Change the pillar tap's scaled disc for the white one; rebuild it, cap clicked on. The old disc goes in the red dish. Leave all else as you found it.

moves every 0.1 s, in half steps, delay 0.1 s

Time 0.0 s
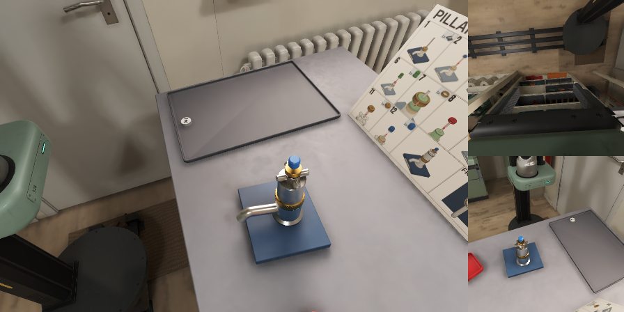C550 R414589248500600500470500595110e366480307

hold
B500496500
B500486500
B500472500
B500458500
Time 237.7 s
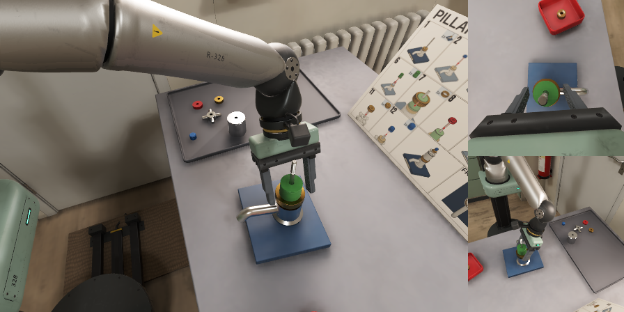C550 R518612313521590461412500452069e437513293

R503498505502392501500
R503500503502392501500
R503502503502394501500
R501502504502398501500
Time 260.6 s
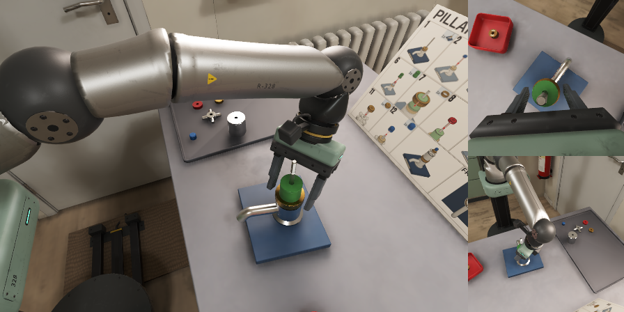C550 R517612313478590462413500550069e447535305

R504498499501394498500
R506498500501392498500
R503498503500392500500
R503498503500392500500
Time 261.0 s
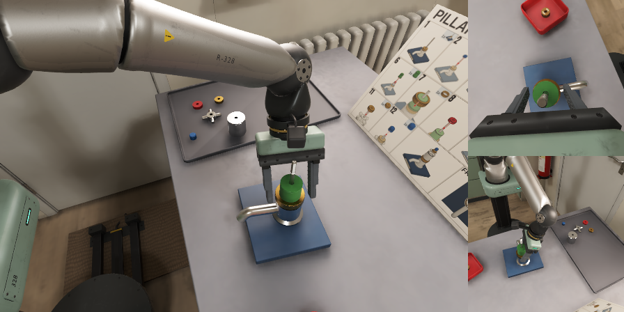C550 R518612313513590458404500471069e438516300

R504500501500392500500
R503500503502392501500
R503500505502392501500
R501500504500394500500
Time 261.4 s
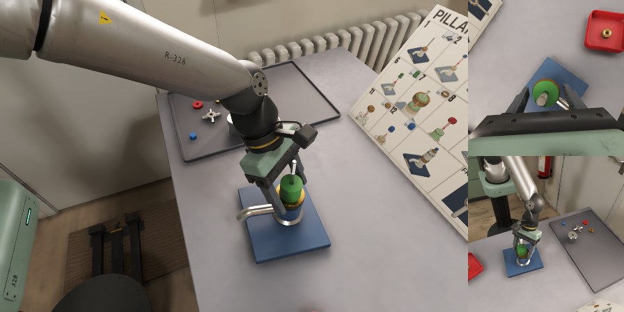C550 R519612313539590481457500410069e431505287

R501502504500396500500
R501502504502402501500
R502500501502420501500
R502498501502440501500
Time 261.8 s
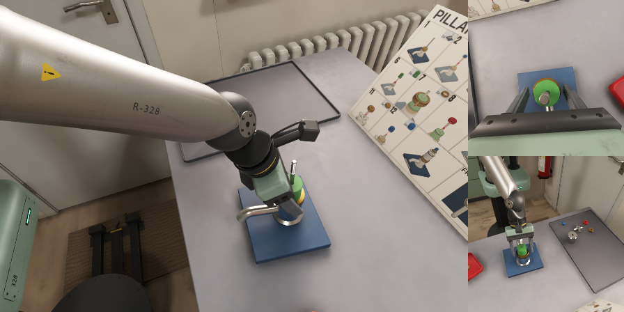C550 R518613314542590513531499405069e433508264

R502498501502466501500
R502500499502488501460
R499502502502498501460
R500502500500500500460
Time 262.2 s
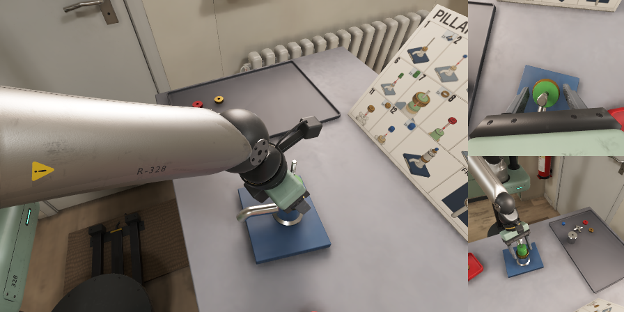C550 R519612315538590522551500414053e434512256

R500502500500500500490
R500502500500504500490
R500504500499522502490
R501504498499544502500
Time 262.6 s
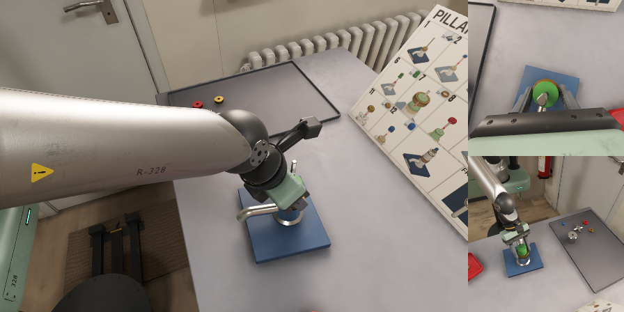C550 R519612315539590521548500412054e434510259

R501504498499570502500e487464596
R499504496500590500500
R499504496498600499500
R499502496498606501500
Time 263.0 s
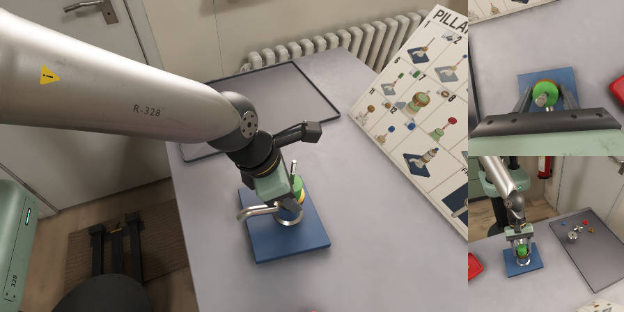C550 R519612314544590498494501400054e431505282

R497502495499610502500
R497502497498610499500
R497502497498610499500
R496502499498610501500
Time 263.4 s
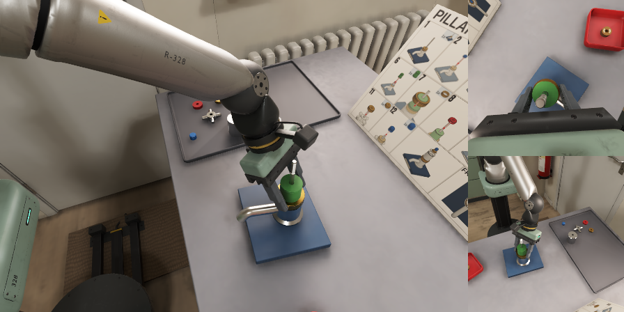C550 R518612313528590467423501436053e435512298

R496502499498610501500
R496502501499608502500
R496502501499608502500
R495502503499608502500
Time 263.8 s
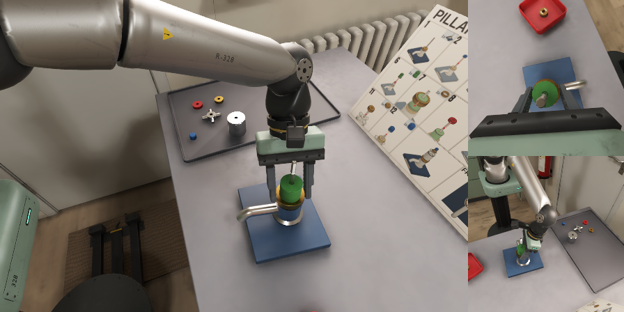C550 R517612313494590457401500514053e444529305

R497502503499592502500
R497502503500570500500
R499502502500542500500
R499502502500516500500
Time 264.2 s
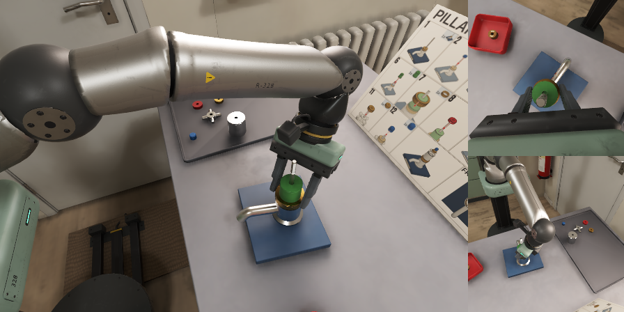C550 R517612313470590468428500569053e450543304

hold
hold
R499502502500500500515
hold
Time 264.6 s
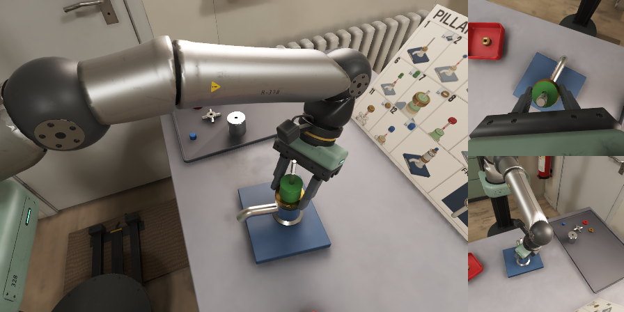C550 R517612313469590469430500571062e450543304

hold
hold
R502498499500494500500
R502498499500474500500
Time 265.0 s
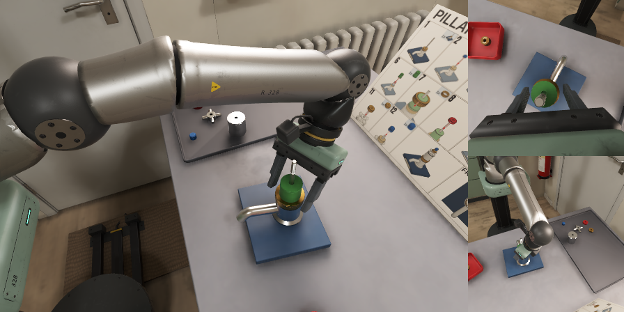C550 R517613313469590469429500570068e450543304

R502500499500448500500
R502500499500418500500e471428500
R504498499500400500500
R504498499500394500500
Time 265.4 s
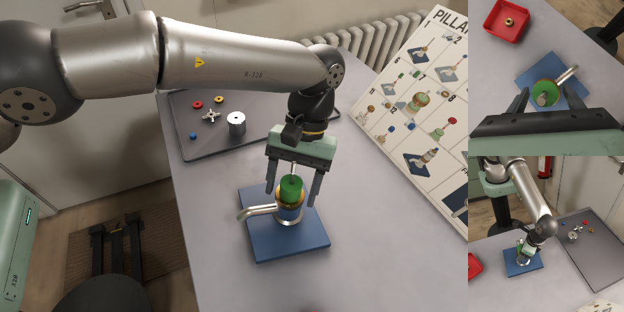C550 R517613312491590457402500521068e445529304

R504500501500392500500
R504498499500392500500
R503498503502392499500
R503500503502392501500
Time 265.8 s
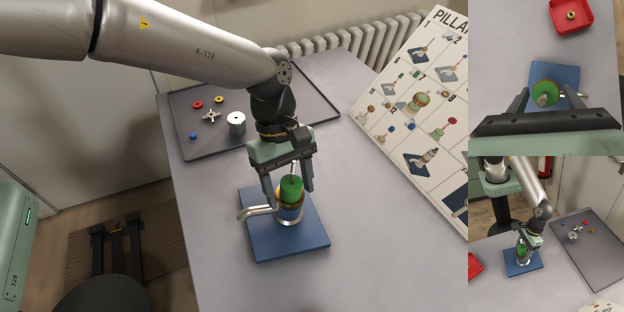C550 R518613313526590464419500442068e435512298

R503500503500392500500
R503500505500392500500
R501500504502394501500
R501502504502398501500
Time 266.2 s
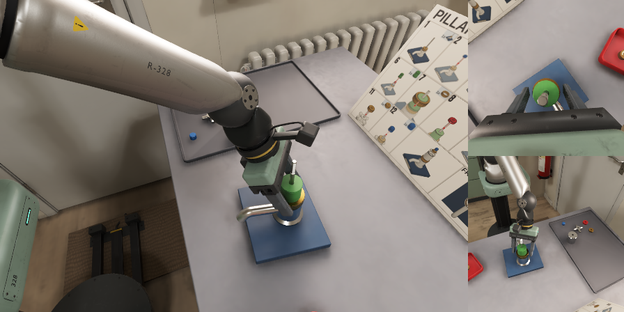C550 R519613314543590494488499401068e431504282

R501502502502404501500
R501500502502420501500
R502498501502440501500
R502498501502468501500
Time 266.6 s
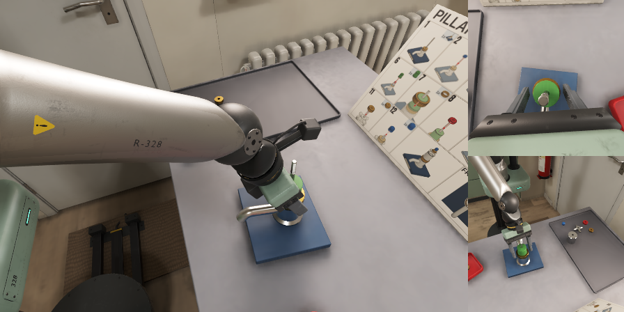C550 R518612315539590520547499412068e434510259

R502500499502490501460
R499502502502500501460
R500502500500502500460
R500502500500500500490
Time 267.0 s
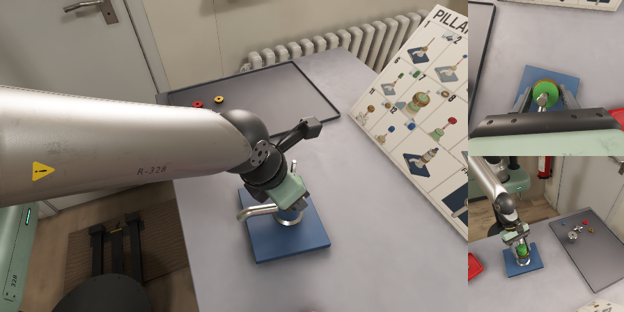C550 R519612315538590522551500414054e434512257

R500502500500504500490
R500504500500522500490
R501504498500544500500
R501504498499570502500
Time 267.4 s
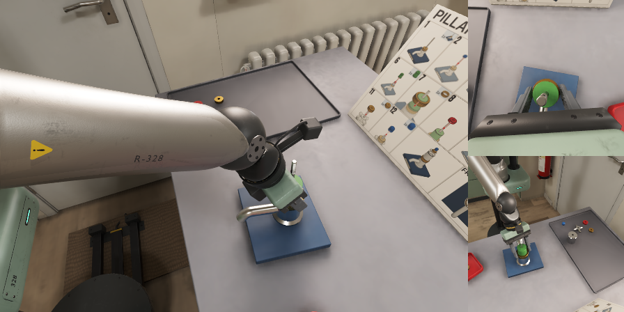C550 R519612314541590516536500407054e433508264

R499504496499592502500e488474619
R499504496499602502500
R499502496498604501500
R499502496498604501500
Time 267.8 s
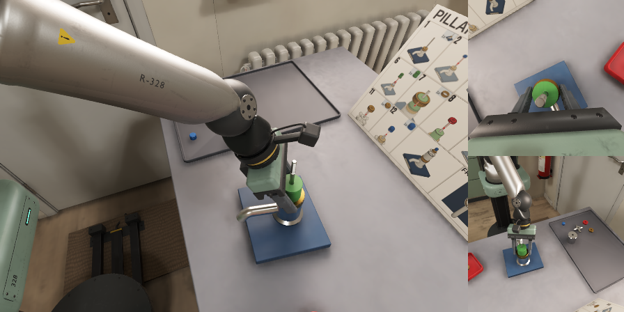C550 R519612313541590485464501407054e431505288

R497502497498604499500
R497502497498606499500
R497502497498606499500
R496502499500604500500
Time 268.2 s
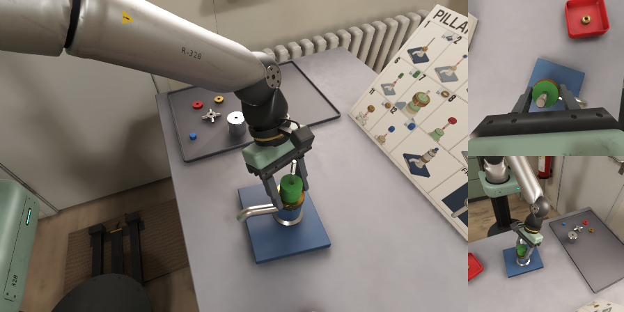C550 R518612313518590460408500460054e437515301

R496502501500602500500
R496502501500594500500
R498502501500582500500
R498502501500566500500
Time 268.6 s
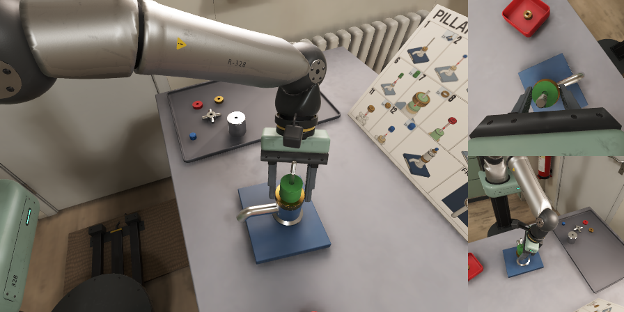C550 R517612313488590458404500529054e445531305

R498502501500554500500
R498502501500550500500
R498502501500548500500
R498502501500542500500
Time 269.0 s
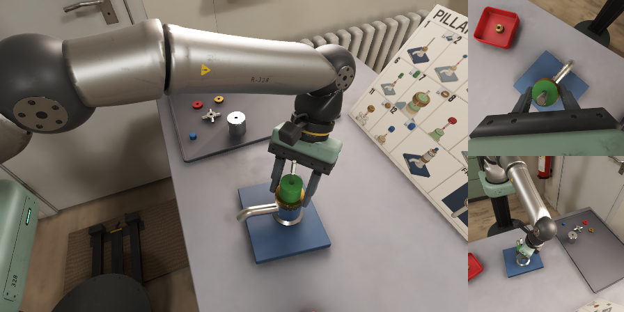C550 R517613313474590465420500559053e449540305

R498502501500534500500
R498502499500524500500
hold
hold
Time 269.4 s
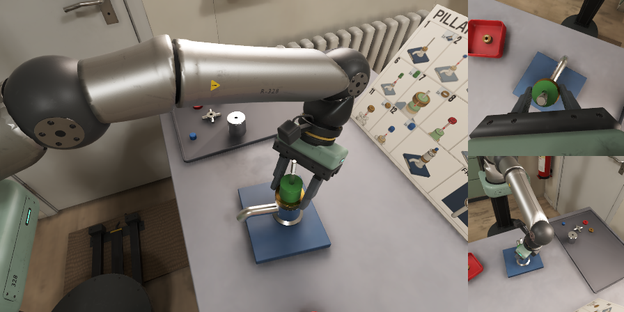C550 R517613313469590469429500570054e450543304

R500502500500506500515
hold
hold
hold
